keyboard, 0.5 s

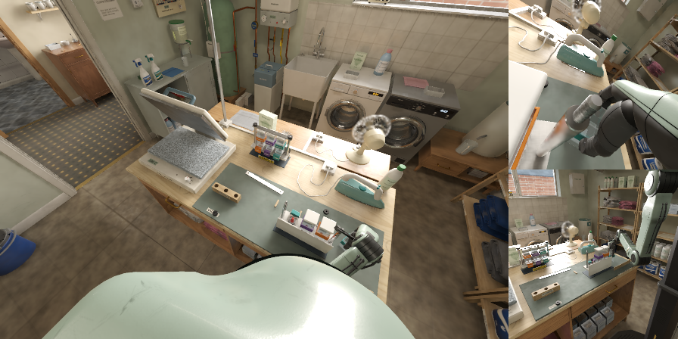R 447 837 262, -2 100 3, 80 0 60, 60, tips 19 14 149, 30 93 150, 9 93 150, -13 52 67. Base. Camera 944, 0 78 63, 100 0 0

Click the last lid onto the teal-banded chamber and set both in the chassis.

> d28 r72 w11 z22 thumb 0 -6 0 index 0 9 0 middle 0 10 0 ring 0 -2 9
